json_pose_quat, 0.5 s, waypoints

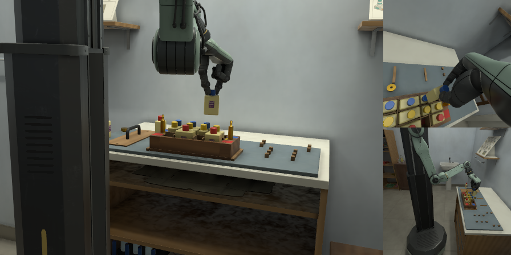R 189 524 216, -1 0 -100, 85 53 0, 7, tips 19 37 148, 22 71 150, 8 54 76, -14 52 68. Base. Camera 113 -706 327, 1 98 -19, 100 0 3
{"arm": {"position": [0.189, 0.524, 0.216], "rotation": [0.004, -0.485, -0.875, 0.000], "gripper": 0.007, "thumb": [0.019, 0.037, 0.148], "index": [0.022, 0.071, 0.150], "middle": [0.008, 0.054, 0.076], "ring": [-0.014, 0.052, 0.068]}, "base": [0.000, 0.000, 0.000]}

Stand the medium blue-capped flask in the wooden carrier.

{"arm": {"position": [0.215, 0.516, 0.172], "rotation": [-0.002, -0.571, -0.821, -0.001], "gripper": 0.000, "thumb": [0.021, 0.051, 0.144], "index": [0.023, 0.058, 0.145]}}
